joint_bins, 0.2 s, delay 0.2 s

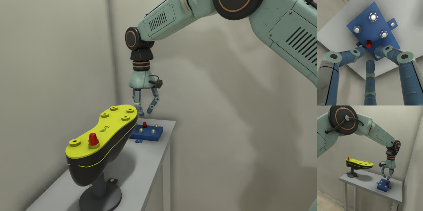R joints 39 36 68 8 68 -56, 462 -374 90, 0 0 -100, 97 25 0, 21, tips 0 -19 146, 16 9 146, -16 10 146. Torso joints 152. Base. Camera 349 329 368, 8 -94 -34, -100 -7 -3

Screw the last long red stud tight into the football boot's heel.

128 129 127 128 129 127 39 128 128 128 128 128 128 128 128 128 128 128 128 128
